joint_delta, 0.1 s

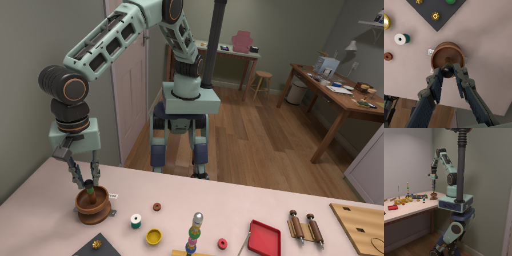R joints 32 45 -9 78 8 58 126, 498 -363 930, 0 0 -100, 20 -98 0, 25. Torso joints 357. Base. Camera 915 -210 1389, -80 24 -55, 21 97 13

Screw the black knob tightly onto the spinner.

R471504453501538503661491 B500500500
